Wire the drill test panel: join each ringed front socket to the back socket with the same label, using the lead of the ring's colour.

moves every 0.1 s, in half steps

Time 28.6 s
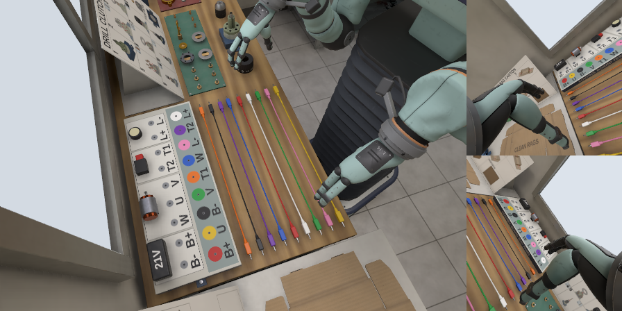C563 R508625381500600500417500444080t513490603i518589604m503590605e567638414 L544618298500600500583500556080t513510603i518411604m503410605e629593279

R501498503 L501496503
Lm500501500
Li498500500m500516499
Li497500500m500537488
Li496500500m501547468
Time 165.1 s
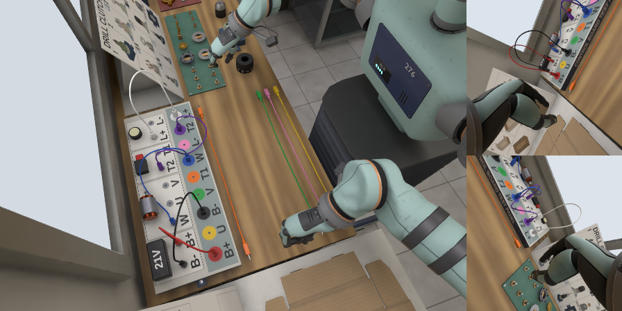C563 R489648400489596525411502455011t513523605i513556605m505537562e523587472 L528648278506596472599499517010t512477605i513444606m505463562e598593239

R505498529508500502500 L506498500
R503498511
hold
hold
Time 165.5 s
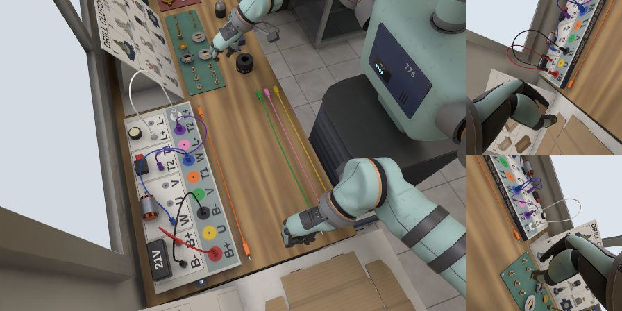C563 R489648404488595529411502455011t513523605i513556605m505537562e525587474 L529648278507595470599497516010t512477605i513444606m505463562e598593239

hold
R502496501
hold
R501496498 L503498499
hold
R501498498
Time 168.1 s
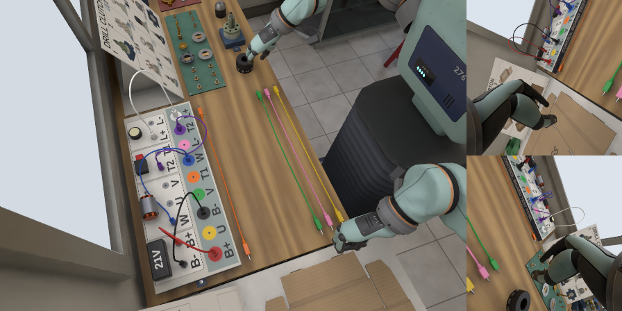C563 R513648401488595529411503455011t513523605i513556605m505537562e549587471 L553648275508595470599497516010t512477605i513444606m505463562e622593236

R510498501504502501500 L508500509496498499500
R515504499509502505500 L509504519492498499500
R514516494515504507500 L504512533484496497500
R513526492520508509500 L504522545478492495500
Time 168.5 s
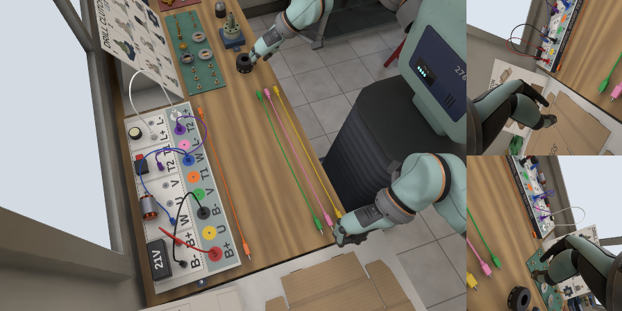C563 R515650400486593535410503457011t513523605i513556605m505537562e545587467 L554650279509593464598497518010t512477605i513444606m505463562e614594238

R513534492524508512500 L506532552474492496500
R515540492525508512500 L512540556474492496500
R523544495524508512500 L524544562475492494500
R533546496522508511500 L534548563475492494500e378474612
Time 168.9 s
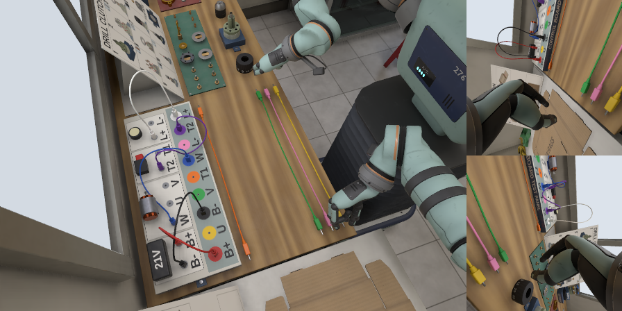C563 R518659399481583552407502463011t513523605i513556605m505537562e534590451 L557659291516583447597497524010t512477605i513444606m505463562e588595252

R540552500520508510500 L528552557476492497500e389468631
R543554503518506508500 L517554545480492498500e413482630
R541550504515504507500 L511550531484494497500e442508597
R539542504511504506500 L510542522490496497500e465524564
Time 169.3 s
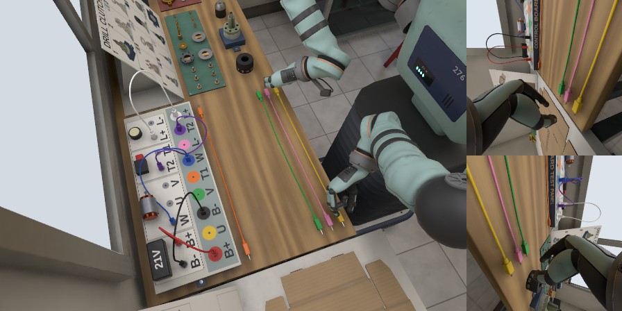C563 R526671400478574564405500467011t513523605i513556605m505537562e527594431 L561671300520573434595500530010t512477605i513444606m505463562e568591279

R529528503508504502500 L510532516496498499500e478522541
R515516500504502501500 L507520511498500499500e488514525
R506508500 L503508505498500499500
hold
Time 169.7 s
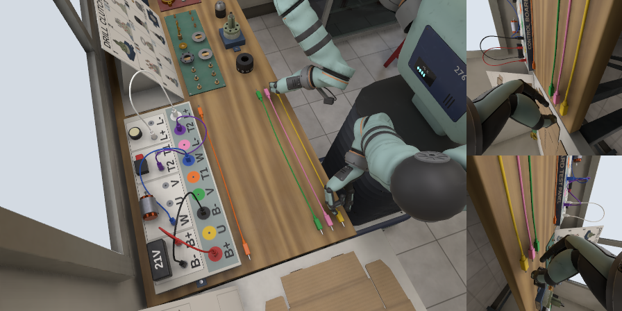C563 R530676401478571567405500469011t513523605i513556605m505537562e525597423 L562676302522570432595500531010t512477605i513444606m505463562e565593287

hold
hold
hold
hold
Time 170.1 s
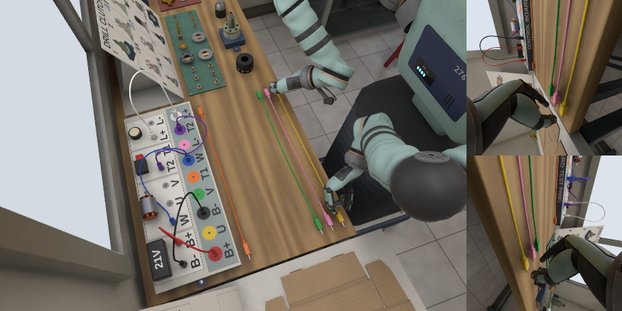C563 R530676401478571567405500469011t513523605i513556605m505537562e525597423 L562676302522571433595500531010t512477605i513444606m505463562e565593287

R504498499
R505498497
hold
hold
hold
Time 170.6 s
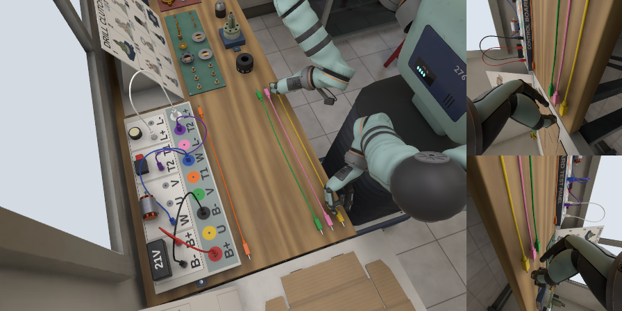C563 R530676400478571567405500469011t513523605i513556605m505537562e525597422 L562676303522571433595500531010t512477605i513444606m505463562e565593286

R502504501 L502504501
R502510501 L503512499
R502518501500502500500 L503520499500498500500
R502526501 L503526499
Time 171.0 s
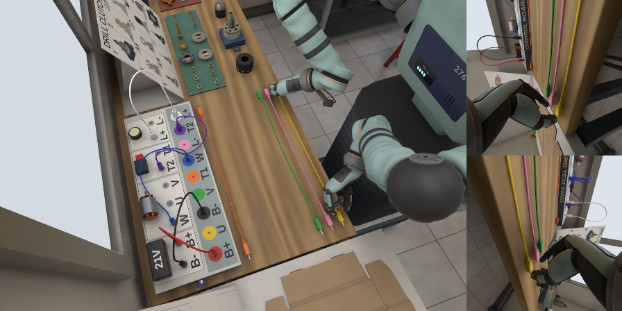C563 R530679400478571567405500469011t513523605i513556605m505537562e525599422 L562679302522570433595500531010t512477605i513444606m505463562e564596287

R503522499 L503524499
R504516499 L502518501
R504508499 L502508501
R502504501 L504504499
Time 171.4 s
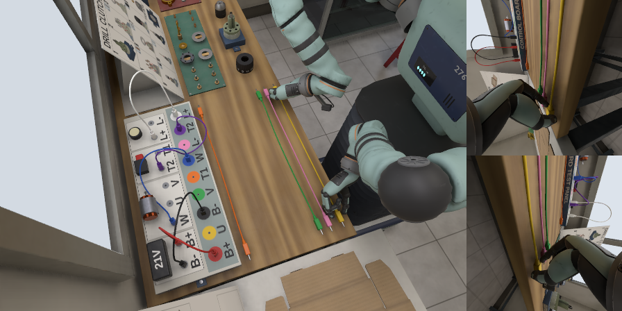C563 R530683400478571567405500470011t513523605i513555605m505537562e525603420 L562683302522570433595500532010t512477605i513445606m505463562e563600288

Li500499500
Lt501501500
hold
hold
Rt501506500i500497501 Lt501495500i501505500
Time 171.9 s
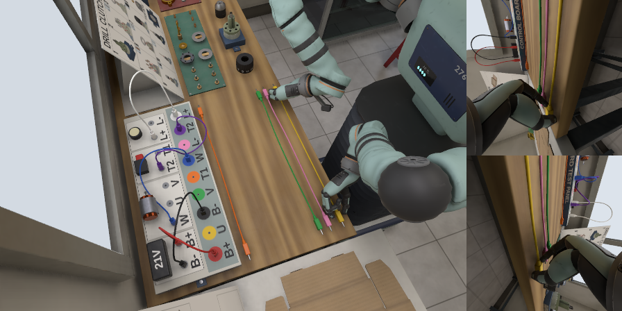C563 R530683400479571567405500470011t512523605i513556605m505537562e525603421 L562684302522571433595500531010t512477605i513445605m505463562e563600288

hold
Rt501506500i501495500 Lt501495500i501506500
Rt501506500i501493500 L503500499t501495500i501508500
Rt500506500i501492500 Lt500495500i501508499
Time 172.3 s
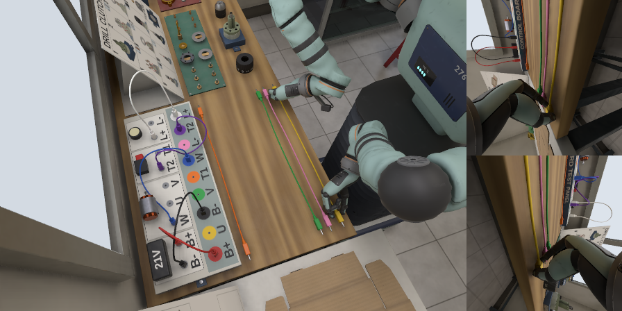C563 R530683400478571567405500470004t512528605i513553606m505537562e525603420 L562683302522571433595501531004t512472605i513447607m505463562e563600288

Rt500506499i501492499 Lt500495500i501510499
Rt500504499 Lt500498499
Rt501508497i502488496m500500499 Lt501494497i502512496m500500499
Rt502513495i503483494m500500497 Lt502488496i503516494m500500497
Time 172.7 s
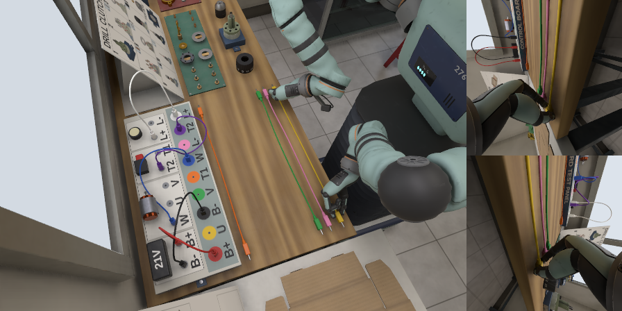C563 R530683400478571567405500470001t512531605i513551607m505537562e525603420 L562683302522570433595501531001t512470605i513450607m505463562e563600288

Rt502515494i503482493 Lt502485495i503518493
Ri503482493m500500497 Lt502486495m500500497
Rm500500497 Li503518493m500500497
hold
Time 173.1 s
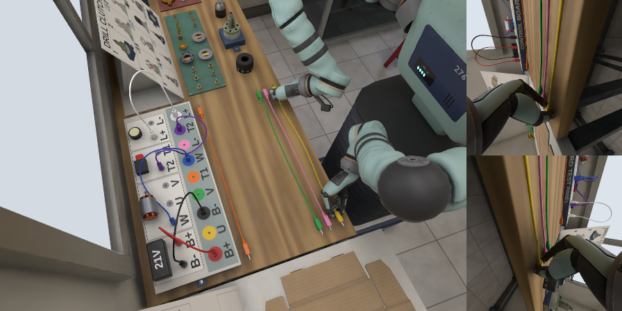C563 R530683400478571567405500470000t512532604i513551606m506537558e525603420 L562683302522570432595501531000t513469604i513450607m505463558e563600288

Lm500500497
R504496501m500500497 L504496499502500501500
R504490501496500499500 L504490499504498501500
R499480497490502497500t502512496i503484495 L499478497509496505500t501489496i503515494m500500498e511490466
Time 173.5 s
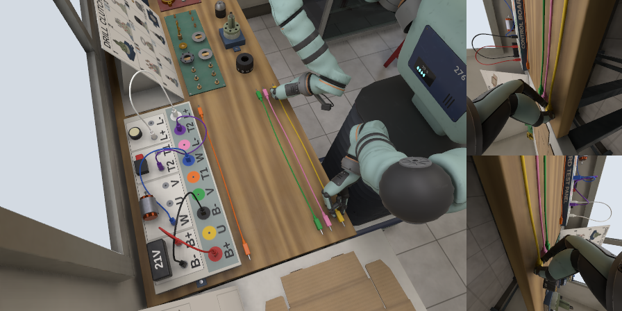C563 R530682400479572566405500470000t513531604i513550606m506537555e525603421 L562682302522572434595501532000t513470604i513451606m505463556e564599287

R490466491480502496500t501508498i502489497m500500498 L490464493517494512500t501492498i502511497m500500498
R482460484472504495500t501507498i502490497 L481460486522492515500t501493498i502509497m500499498
R477460480468504494500 L474462483526492517500t501492498
R471462478466504495500t501510497m500500501 L471464480527492519500m500500501
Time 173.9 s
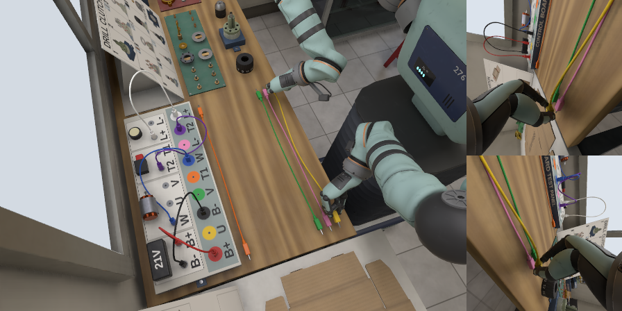C563 R525675396484586549404498473001t513530605i514550606m506537553e527598436 L557675300516585450592505539002t512471605i514451606m505462553e570594273

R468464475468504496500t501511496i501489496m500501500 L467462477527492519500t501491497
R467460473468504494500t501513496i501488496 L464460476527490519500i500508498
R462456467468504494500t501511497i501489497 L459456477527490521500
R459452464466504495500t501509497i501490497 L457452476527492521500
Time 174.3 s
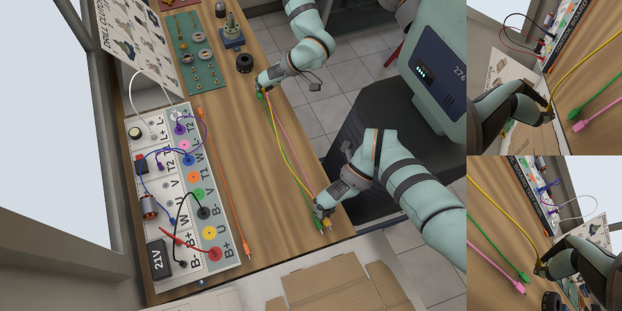C563 R517666388490596527403496477001t512530605i513550607m506538553e531595449 L547666295505595470588510547001t513470604i513450607m505463555e583592257

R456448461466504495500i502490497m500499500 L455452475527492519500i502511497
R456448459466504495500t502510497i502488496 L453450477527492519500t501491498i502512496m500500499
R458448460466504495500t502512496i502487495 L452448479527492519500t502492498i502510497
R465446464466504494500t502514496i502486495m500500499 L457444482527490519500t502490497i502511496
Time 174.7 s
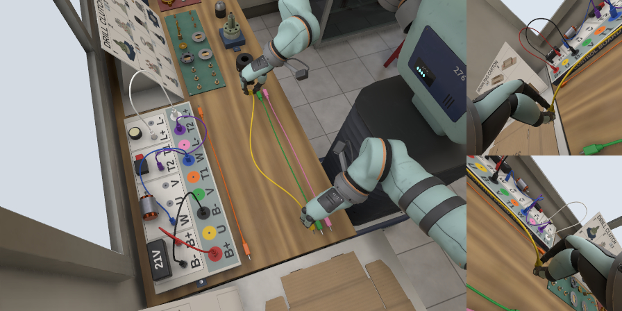C563 R507655379495600502402495481001t513530605i513549606m506537554e535593454 L536655291493599491583511555000t513468604i514455605m505463554e595591248

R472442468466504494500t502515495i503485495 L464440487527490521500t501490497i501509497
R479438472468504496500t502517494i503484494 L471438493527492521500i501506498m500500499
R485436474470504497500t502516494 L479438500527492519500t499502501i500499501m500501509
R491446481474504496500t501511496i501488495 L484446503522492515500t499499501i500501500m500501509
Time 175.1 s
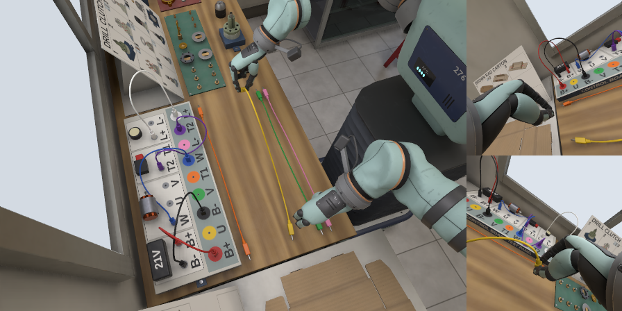C563 R502642371498598478401495486000t513530605i514549606m506537553e537590458 L529642290478597511577510563000t513467604i514456605m505464558e604588243

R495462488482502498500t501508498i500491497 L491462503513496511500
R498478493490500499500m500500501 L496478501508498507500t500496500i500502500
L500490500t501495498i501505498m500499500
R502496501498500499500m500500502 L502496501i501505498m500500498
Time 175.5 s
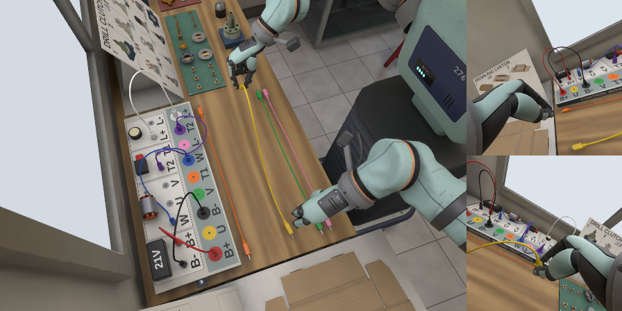C563 R502638370499596472401495486001t513530605i513550606m506537553e538589459 L528638290474595516576510564000t513466604i514457605m505463562e606587243

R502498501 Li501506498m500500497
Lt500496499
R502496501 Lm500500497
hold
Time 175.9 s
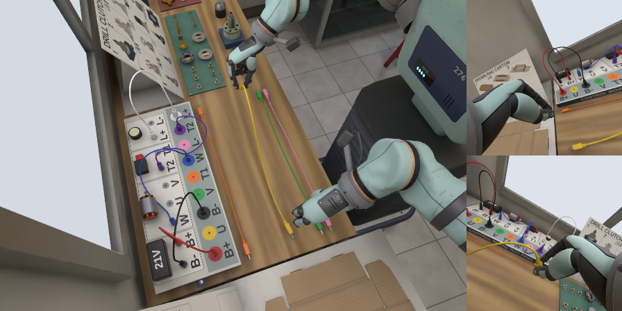C563 R502638370500596471401496487001t513530605i513550606m506537555e539589459 L528638290474595515576510564000t513466605i514457605m505464559e606587243

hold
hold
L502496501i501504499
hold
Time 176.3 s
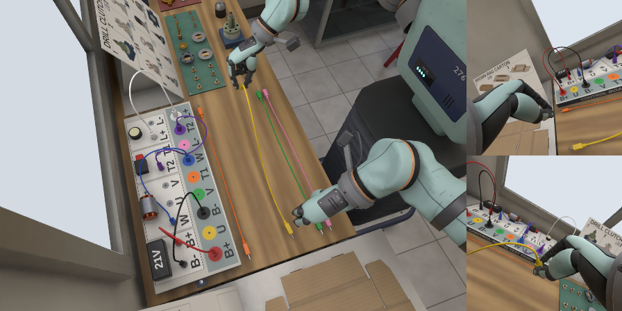C563 R502638370500596471401496487001t513530605i513550606m506537555e539589459 L528638290474595515576510564000t513466605i514457606m505464558e606587243

L502498501496500499500t500499499i500501499
L501502503493502496500t500506499i499494500m500500502
L503508505488504490500t500511500i498487500m500500504
L502512507481504486500t500510500i498486500m500500504
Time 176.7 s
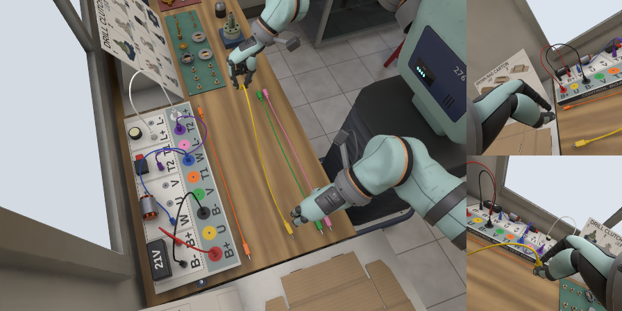C563 R502638370500596472401496487001t513530605i513550606m506537555e539589459 L528640291480598509578510562003t513473604i513451606m505464561e604587244

L499518508476504482500i499490499
L499522508473504479500t500503500
L501526509473506479500
L501530509473506481500
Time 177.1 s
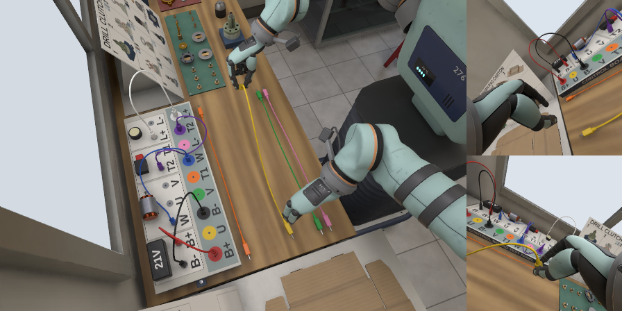C563 R502638370500596471401496487001t513530605i513550606m506537555e538589459 L528646292495599489582510557011t513478604i513444605m505464562e594586250

L502534507474504481500
L502536507475506479500
L501536509473506479500
L501538509473504479500t500499500
